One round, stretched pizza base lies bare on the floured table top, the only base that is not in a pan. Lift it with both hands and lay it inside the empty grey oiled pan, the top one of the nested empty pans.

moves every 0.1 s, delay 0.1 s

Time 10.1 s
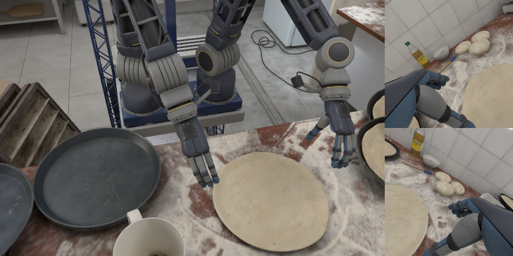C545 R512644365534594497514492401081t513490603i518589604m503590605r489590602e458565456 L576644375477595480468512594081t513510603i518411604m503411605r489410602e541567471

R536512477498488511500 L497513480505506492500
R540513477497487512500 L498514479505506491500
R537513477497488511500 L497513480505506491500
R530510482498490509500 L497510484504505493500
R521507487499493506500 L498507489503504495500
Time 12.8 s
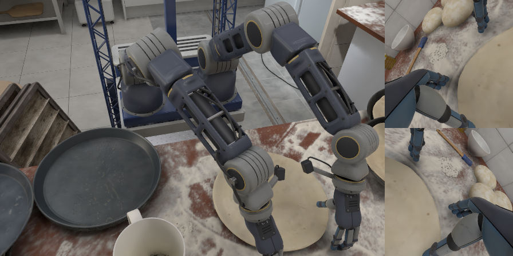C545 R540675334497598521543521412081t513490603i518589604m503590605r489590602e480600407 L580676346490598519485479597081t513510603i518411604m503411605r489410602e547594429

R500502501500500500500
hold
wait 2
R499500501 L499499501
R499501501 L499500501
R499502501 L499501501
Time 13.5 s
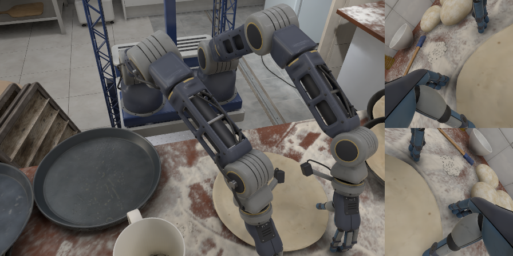C545 R540677334497598522543521412081t513490603i518589604m503590605r489590602e480601407 L580677346490598520486479597081t513510603i518411604m503411605r489410602e547595428

R499502502
R499502502 L500501502
hold
L499502502
hold
hold
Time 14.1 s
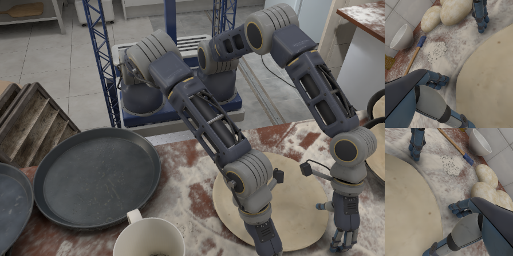C545 R540677334497598521543520412081t513490603i518589604m504590605r489590602e480601407 L580677346491598519485480597081t513510603i518411604m504411605r489410602e547594428

R499503507 L498502507500500501500
R497504513500500499500 L497503513
R495504520499500499500 L495503520498500501500m500501501
R493504526498501499500m500496502 L492504526497499500500m500504502
R491504529499500499500m500494502 L491503529498499500500m500505502
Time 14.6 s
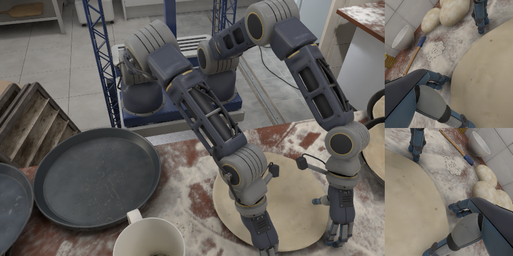C545 R539678339499598518543517411081t513490603i518589604m503594604r489590602e479597410 L579678351490598515485484598081t513510603i518411604m503406604r489410602e547591432

R490503529499500499500m500493503 L491503529499500500500m500507502
R491503529m500491502 L491503529499500500500m500508502
R492503530500500499500 L491503530499500500500
R491504529500500499500m501492502 L491503529m500508501
R491504528499500500500i500496502 L492503528499500500500m500508501
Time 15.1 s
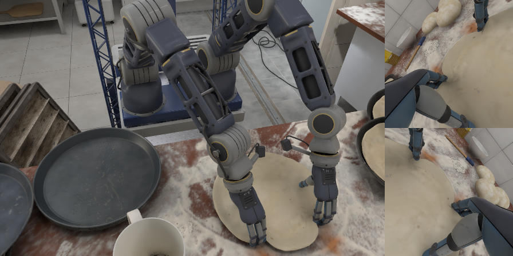C545 R535678352502599514543511411081t513490603i517592603m503591605r489590602e477586420 L574678365491599510484489598081t513510603i518410604m503408605r489410602e548581443

R492504527499500500500m501493501 L492503527498500500500
R493505526498500499500i501494502 L493503525497500500500i500502501m500506501
R493506522497501498500i501493503 L493504520496500500500
R495505518496500498500i501492503 L495504516495500500500
R497504512 L497503511
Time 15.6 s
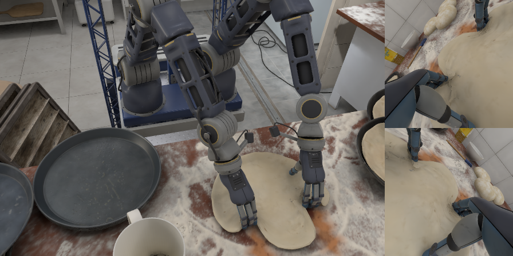C545 R531679363505600507542504410081t513490603i517593603m504589605r490591602e479578431 L571679375493600503484496599081t512510603i518410604m503412605r490409602e552576455

R498503507500500500500i501491504m499496501r500498501 Lr500502500
Ri501490504 Lm500502501
hold
Rm499498500 Lt501501500r500501501
Ri502492503r500498500 Lm501501501
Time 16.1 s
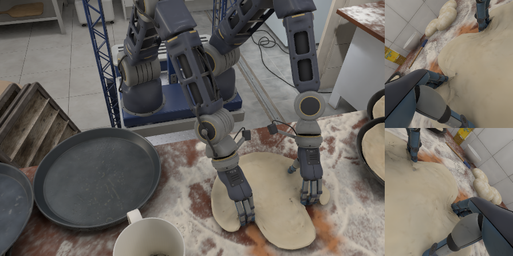C545 R531679364507600504542501409081t513490603i517590604m504587606r490590602e481577434 L570679377493600501484498599081t512510603i518411604m503412606r490410602e555575458

Rm499499500
Rt500509501i501497501m500495500r500494500 Lt500496501i500505501m500504499r500505500
Rt500504501i501500500m500496500r500495500 Lm500503499
Rt500508501m500496500r500495500 Lt500494501i500507501
Rt500506500m500495500r500495500 Lt500493500i500507500m500505500r500505500
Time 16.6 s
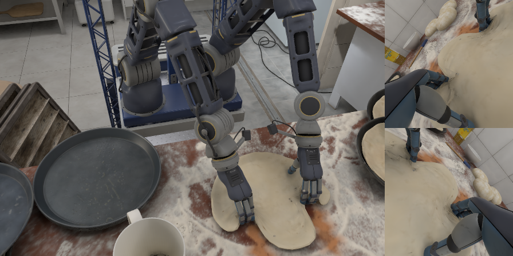C545 R531679364507600504542501409080t513495604i517590604m504586605r490586602e481577434 L570679377492600501484498599081t512508604i518414605m503414605r490413602e555576458

Rt500505500i500499500r500494500 Li500507500m500506500r500505500
Rt500504500m500495500r500494500 Lt501493500i500507500r500506500
R500503503t500505500m500495500r500494500 Lt501492501i500508501m500506501r500506500
Rt500505500m500495500r500493501 Lt500492501i500508501m500506501r500506500
Rt500505500m500495500r500493501 Lt500492501i500508501r499506500
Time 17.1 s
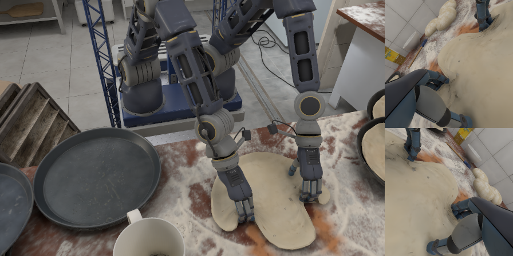C545 R531679364506600504542501409071t513503605i516589604m504583605r490581601e481577434 L570679377492600501484498599068t512501604i518422605m503420605r490420602e555575458

Rt500507500m500494500 Lm500505500r499506500
Rt500507500r500495500 Li500505500m500505500r500506500
Rm500499500r500495500 Lm500505500r500506500
Rt500505500r500495500 Li500504500m500505500r500506500
Rt500504500r500495500 Lt500498500i500505500m500505500r500506500
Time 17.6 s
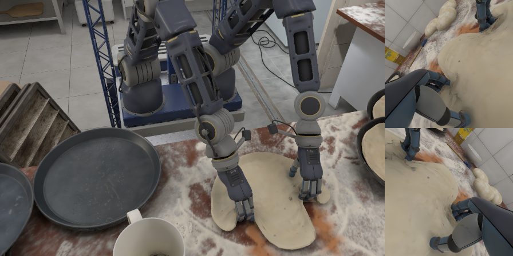C545 R531679364506600504543501409062t513510605i516589604m504581605r490577602e481577434 L570679377492600501484497599059t512498605i517427605m503425605r490427602e555575458

Rt500504500r500495500 Lt501500500i500505500m500505500
Rr500495500 Li500505500m500505500r500505500
Rr500494500 Li500505500m500505500r500505500
Li500505500m500505500r500505500
Rt500507499i501494502m500497500r499504500 Lt500499500i500505500m500505500r500505500
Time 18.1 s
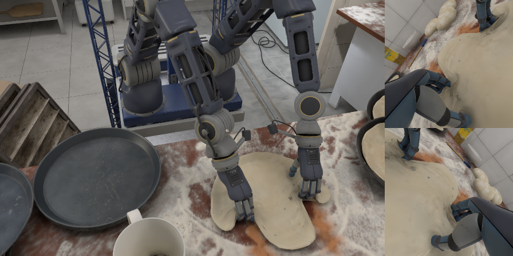C545 R531679364506600505543501409060t513513605i516589604m504580605r490574602e481577434 L570679377492600501484497599054t513499604i517431605m503432605r490433602e555575458

Rt501518496i501488503m500493500 Li500505500m500505500r500505500
Rt502528492i501481504m500489500 Li500505500m500505500
Rt502525492i501481503m500489499r500499500 Li500505500m500505500r500504500
Rt502519493i501482501m500489499r500496500 Li500505500m500505500r500504500
Ri500484500m500491499r500494500 Li500505500m500505500r500505500
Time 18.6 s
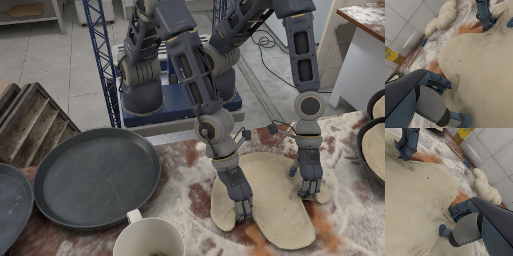C545 R531679364507600504542501409027t514535599i517578607m504572605r489577602e481577434 L570679377492600501484497599049t512499604i517436606m503438605r490439602e555575458

Rt501509497i500484498m500492499r500494500 Li500506500m500505500
Rt501508498i500485498m500492499r500495500 Li500506500m500505500r500505500
Ri501486498m500492499r500495500 Li500506500m500505500r500505500
Rt501509497i501487498m500491499r500494500 Li500507500m500505500r500505500
Rt502511496i500487498m500490499r500493500 Li500507499m500505500r500505500
